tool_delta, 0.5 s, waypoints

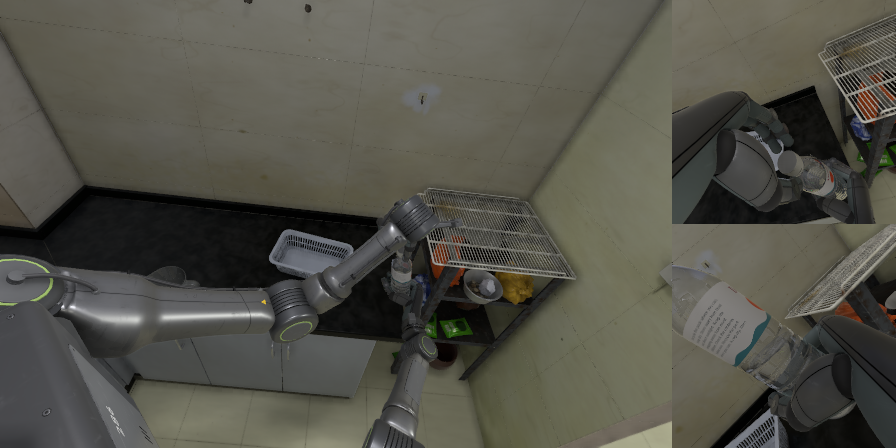R 258 797 621, -61 15 78, 77 -13 63, 7, tips 18 37 146, 25 62 148, 5 62 147, -14 59 145, -33 106 130. L 246 607 576, 20 98 1, 11 -2 -99, 42, tips 18 -26 148, 28 -86 149, 7 -86 149, -12 -48 79, -25 -47 71. Camera 1038, 7 68 73, 99 -10 0

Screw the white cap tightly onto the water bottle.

R500500500500499500493t502509498i499493498m500500500r500500500l500500500 L500499502500500500499t500500500i500500500m500500500r500500500l500500500
